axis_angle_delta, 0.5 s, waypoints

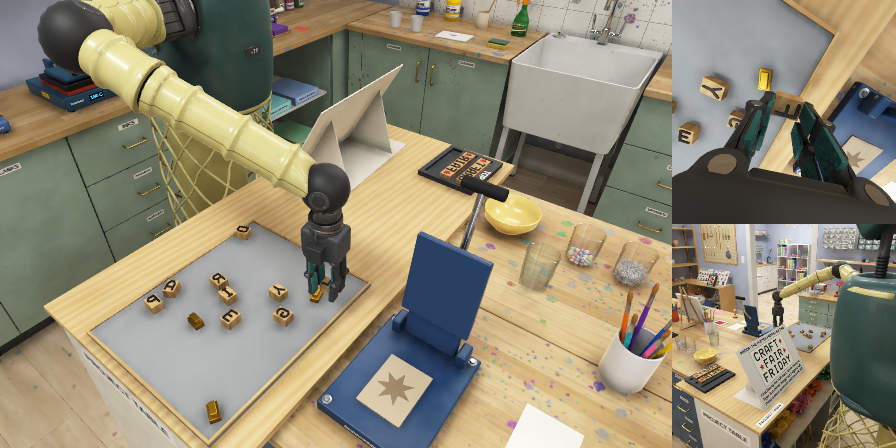R 847 -412 91, 0 0 -100, 98 22 0, 33. Base. Camera 1295 -906 770, -51 60 -62, 76 65 0

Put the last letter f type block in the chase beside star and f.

position: -2.9 12.8 0.3; rotation: 0.05 0.11 -0.99 2.9; gripper: 2.4
